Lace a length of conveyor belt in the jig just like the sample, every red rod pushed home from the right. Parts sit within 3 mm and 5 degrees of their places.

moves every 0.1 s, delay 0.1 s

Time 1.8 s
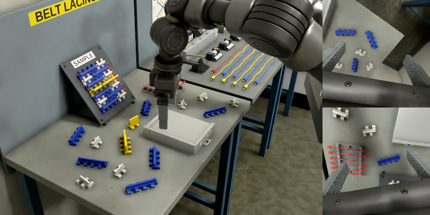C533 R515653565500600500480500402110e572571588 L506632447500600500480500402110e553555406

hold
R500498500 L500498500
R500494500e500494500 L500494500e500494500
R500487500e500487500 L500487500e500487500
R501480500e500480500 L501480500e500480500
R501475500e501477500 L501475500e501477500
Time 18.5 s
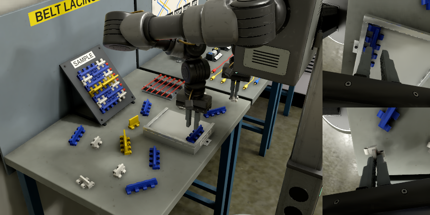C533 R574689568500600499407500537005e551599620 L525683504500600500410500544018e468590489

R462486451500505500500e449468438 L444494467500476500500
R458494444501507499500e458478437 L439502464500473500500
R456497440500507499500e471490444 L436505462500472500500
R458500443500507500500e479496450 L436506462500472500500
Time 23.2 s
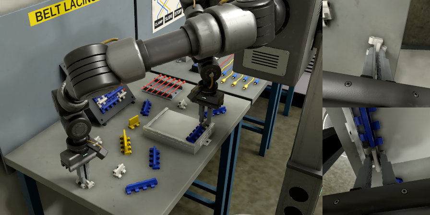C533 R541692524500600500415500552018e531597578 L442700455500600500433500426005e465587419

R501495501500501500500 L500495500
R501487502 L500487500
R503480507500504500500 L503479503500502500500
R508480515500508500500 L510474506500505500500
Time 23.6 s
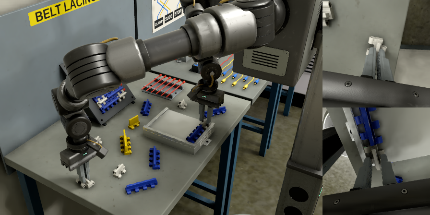C533 R541689524500600500415500553018e531594579 L442697455500600500433500426005e466584417

R514482528500515500500 L519472512500509500500
R519485539500521499500e505482535 L529472518500513500500
R522494548500525499500e509483541 L540477525499519499500
R524507552500527500500e516497545 L548485530499524500500
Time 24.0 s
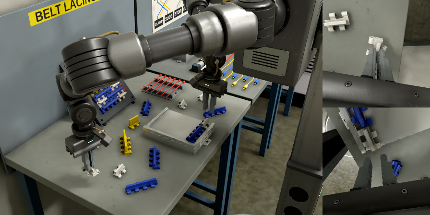C533 R547683535500600500429500570018e533588591 L450687460500600500423500436005e466579415

R523517547500525500500e522513547 L554493534500527500500
R519519540500521500500e526522544 L558498536500528499500
R513517528500515499500 L559499537500529499500
R508514517500509500500 L559501536500529499500e488507550
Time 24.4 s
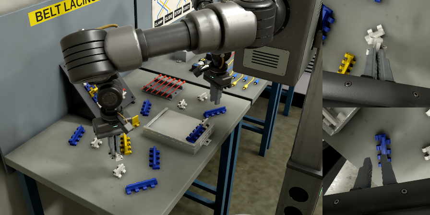C533 R554688553500600500454500589018e541595608 L470684473500600500406500467005e462580426

R503509508500504500500 L559500537500529500500
R501504502 L559500535500528500500
R500501500 L559500536500529499500
L559500536500529499500
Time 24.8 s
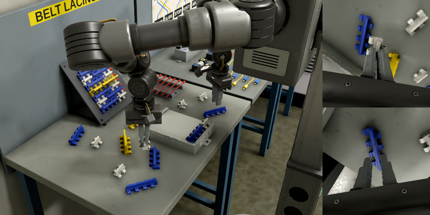C533 R556691556500600500459500591018e543597610 L493684487499600500400499505005e459584451

L556501535500528500500e511514582
L552504532500525500500e518515578
L543507527500521500500e520515564
L535509521500516499500
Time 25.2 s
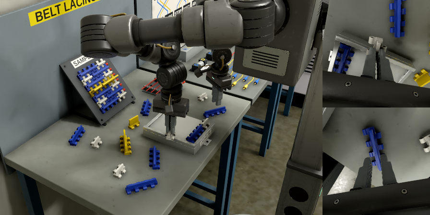C533 R556691556500600500459500591018e543597610 L513685501500600500408500540005e464590480

L523509514500511500500
L513509507500506500500
L506507503500503500500
hold
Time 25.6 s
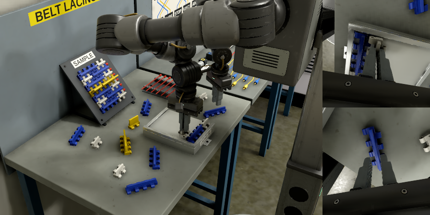C533 R556691556500600500459500591018e543597610 L522688506500600500414500552005e469595489

hold
hold
L501501500
hold
L501504500
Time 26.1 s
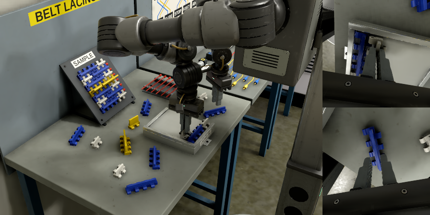C533 R556691556500600500459500591018e543597610 L522689506500600500415500552005e469595489

L500505500
L501507499
L501506499
L501505499
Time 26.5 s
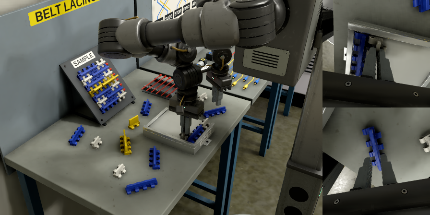C533 R556691556500600500459500591018e543597610 L522691506500600500415500552005e469597488

L501503499
L501502499
hold
hold
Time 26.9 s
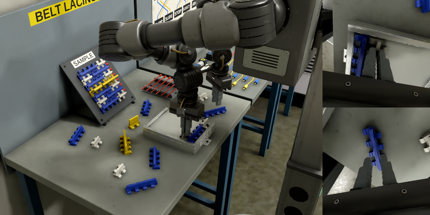C533 R556691556500600500459500591018e543597610 L523692506500600500415500552005e470598488

R499509500
R498518499
R498523499
R499520499
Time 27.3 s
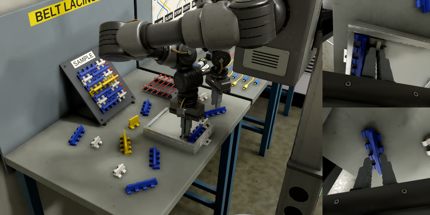C533 R555697555500600500458500591018e545601610 L523692505500600500415500552005e470598488

R499513500
hold
hold
hold
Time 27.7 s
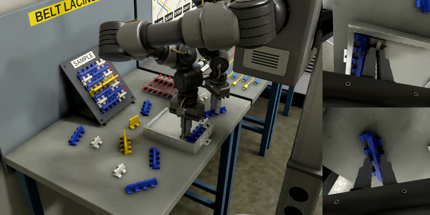C533 R555700555500600500459500591018e546604610 L523692505500600500415500552005e470598488

R501499500500500500482 L500500500500500500513
hold
hold
R500500500
hold
